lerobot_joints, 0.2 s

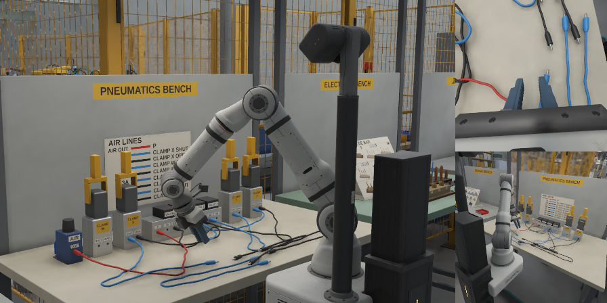R joints -37 29 110 -26 64 145, 453 188 83, -2 -51 -86, -100 3 1, 24. Torso joints 479. Base. Camera -955 1321 633, 74 -65 -15, -66 -75 0
{"j1.pos": -37.1, "j2.pos": 29.1, "j3.pos": 110.0, "j4.pos": -25.7, "j5.pos": 63.9, "j6.pos": 144.6, "grip.pos": 22, "t1.pos": 478.9, "forward.pos": 0.0, "left.pos": 0.0, "turn_left.pos": 0.0}

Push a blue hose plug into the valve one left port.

{"j1.pos": -37.1, "j2.pos": 29.6, "j3.pos": 109.3, "j4.pos": -24.1, "j5.pos": 65.0, "j6.pos": 146.7, "grip.pos": 22, "t1.pos": 478.9, "forward.pos": 0.1, "left.pos": 0.0, "turn_left.pos": 0.0}
